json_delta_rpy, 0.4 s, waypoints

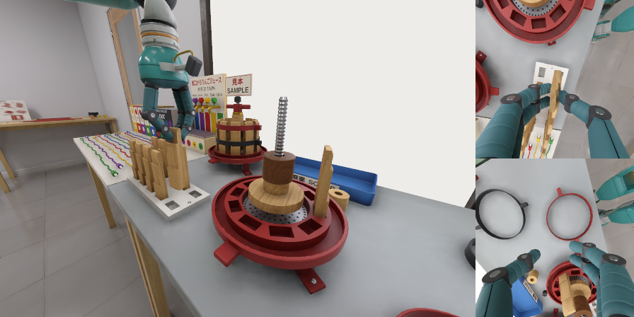R 386 -143 214, 0 0 -100, -82 57 0, 44, tips 0 -31 145, 12 30 146, -12 30 147. L 422 311 191, 0 0 -100, -100 8 0, 5, tips 0 11 145, 12 -11 146, -12 -11 146. Base. Head 27 20. Camera 191 43 253, 84 43 -34, 45 -89 0

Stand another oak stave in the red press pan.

{"right": {"position": {"x": 0.3, "y": -0.4, "z": -0.2}, "grip": 0.36, "thumb": {"thumb_x": 0.0, "thumb_y": -0.5, "thumb_z": -0.2}, "index": {"index_x": 0.0, "index_y": 0.9, "index_z": 0.1}, "middle": {"middle_x": 0.0, "middle_y": 0.3, "middle_z": 0.2}}, "left": {"position": {"x": 57.0, "y": -72.6, "z": 36.0}, "rotation": {"roll": 0.0, "pitch": -0.5, "yaw": 39.1}, "grip": 0.00, "thumb": {"thumb_x": 0.0, "thumb_y": -29.1, "thumb_z": -18.3}, "index": {"index_x": 0.0, "index_y": 24.1, "index_z": -13.1}, "middle": {"middle_x": 0.0, "middle_y": 24.2, "middle_z": -13.2}}, "base": {"forward": -0.2, "left": -0.2, "turn_left": 0.0}}
